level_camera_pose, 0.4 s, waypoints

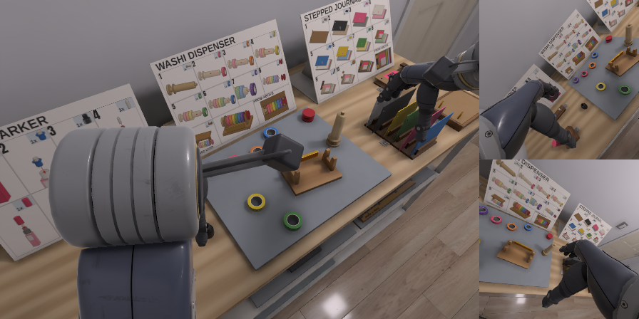R 302 375 405, 0 100 0, -25 0 97, 96, tips 15 -12 123, 21 106 124, 4 106 125, -13 107 122, -28 104 102. L -76 337 201, 0 100 0, 25 0 -97, 96, tips 15 12 123, 21 -106 124, 4 -106 125, -13 -107 122, -28 -104 102. Base. Camera 1507, -3 78 63, 100 3 0
R576594351500600500475500597096t500500500i500500500m500500500r500500500l500500500 L481584300500600500525500403096t500500500i500500500m500500500r500500500l500500500 B500500500

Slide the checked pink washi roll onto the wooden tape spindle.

R575594351 B538592534
